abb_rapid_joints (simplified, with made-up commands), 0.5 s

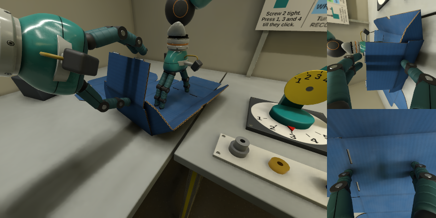R joints 104 81 -123 108 -84 49 131, 409 -365 836, 0 0 -100, 0 100 0, 126, tips 0 -75 146, 12 74 147, -12 74 147. L joints 47 11 -38 108 -124 62 163, 383 -188 958, 10 -89 -45, -5 45 -89, 88, tips 0 54 146, 12 -52 147, -12 -52 147. Torso joints 474. Base. Head -46 35. Camera 168 -63 1043, 57 -59 -57, -72 -70 0
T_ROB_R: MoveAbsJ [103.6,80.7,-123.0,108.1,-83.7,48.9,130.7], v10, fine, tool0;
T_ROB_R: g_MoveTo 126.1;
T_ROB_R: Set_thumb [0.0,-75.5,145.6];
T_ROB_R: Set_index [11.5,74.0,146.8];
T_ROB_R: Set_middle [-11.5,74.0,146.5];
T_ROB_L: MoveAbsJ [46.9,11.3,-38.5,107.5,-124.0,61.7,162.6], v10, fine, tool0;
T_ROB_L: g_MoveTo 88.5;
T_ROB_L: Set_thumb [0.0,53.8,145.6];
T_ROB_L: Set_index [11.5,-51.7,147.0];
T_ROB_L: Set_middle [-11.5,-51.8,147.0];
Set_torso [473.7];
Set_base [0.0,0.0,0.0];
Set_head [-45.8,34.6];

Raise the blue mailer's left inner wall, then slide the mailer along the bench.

T_ROB_R: MoveAbsJ [102.5,79.8,-123.6,107.9,-84.5,47.9,131.3], v20, fine, tool0;
T_ROB_R: g_MoveTo 117.6;
T_ROB_R: Set_thumb [0.0,-63.4,149.6];
T_ROB_R: Set_index [11.5,71.5,147.7];
T_ROB_R: Set_middle [-11.5,69.2,148.5];
T_ROB_L: MoveAbsJ [50.4,7.1,-39.5,101.8,-124.3,60.5,161.2], v80, fine, tool0;
T_ROB_L: g_MoveTo 85.2;
T_ROB_L: Set_thumb [0.0,49.8,145.6];
T_ROB_L: Set_index [11.5,-52.0,147.0];
T_ROB_L: Set_middle [-11.5,-52.0,147.0];
Set_torso [472.5];
